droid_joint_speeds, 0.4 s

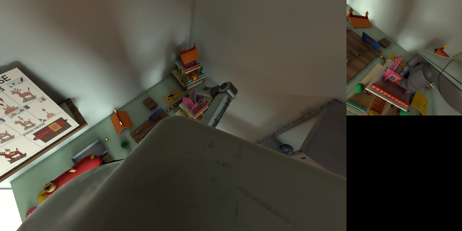R joints 100 30 77 40 -94 -70, 114 -603 172, 6 -4 -100, 92 -39 7, 3, tips 19 44 148, 30 66 150, 8 67 149, -14 52 67. Torso joints 675. Base. Head -66 61. Camera 57 -60 909, 20 -44 -87, -91 -41 0

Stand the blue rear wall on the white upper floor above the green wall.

[0.00, 0.00, 0.01, 0.00, -0.01, 0.01, 0.89, 0.000, -0.011, 0.000, 0.000, 0.013, 0.000, 0.000, 0.014, 0.000, 0.000, -0.008, 0.018, 0.000, 0.000, 0.000, 0.000, 0.00, 0.00]
